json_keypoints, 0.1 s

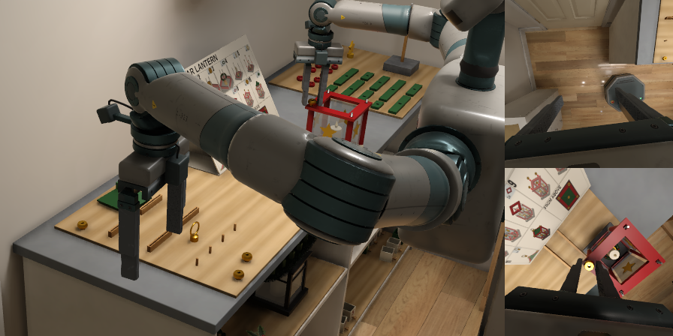R 525 -650 195, 0 1 -100, -87 -49 -1, 32. L 426 476 391, 0 0 -100, 0 -100 0, 128. Base. Camera -44 1377 1068, 30 -83 -47, -92 -38 8
{"right": {"points": [524.3, -650.3, 315.2, 547.7, -636.7, 195.4, 502.2, -662.6, 195.0]}, "left": {"points": [426.5, 475.8, 511.5, 426.4, 401.7, 391.5, 426.3, 549.7, 391.4]}, "base": [0.0, 0.0, 0.000]}

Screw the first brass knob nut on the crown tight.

{"right": {"points": [524.3, -651.2, 315.1, 539.7, -638.6, 195.2, 509.5, -662.3, 195.0]}, "left": {"points": [426.6, 475.8, 511.6, 426.6, 401.7, 391.7, 426.4, 549.7, 391.6]}}
